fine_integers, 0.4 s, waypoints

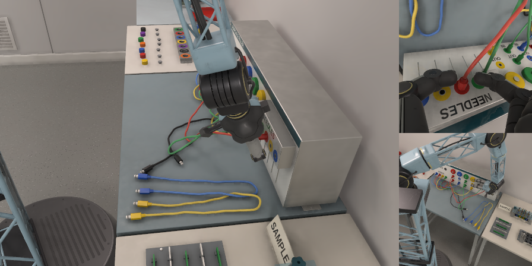R 549 -520 1001, 54 18 -82, 27 89 38, 26, tips 0 -25 158, 30 124 157, 0 24 160, -30 124 157. Camera 35 -1026 1566, 44 65 -62, 84 -54 3
54943,-52041,100104,4968,25358,4052,2569,0,-2546,15792,3034,12449,15671,0,2353,16012,-3034,12442,15702

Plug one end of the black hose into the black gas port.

51449,-50840,104160,6005,25486,3694,2605,0,-2532,15801,3034,12463,15657,0,2366,16003,-3034,12473,15747
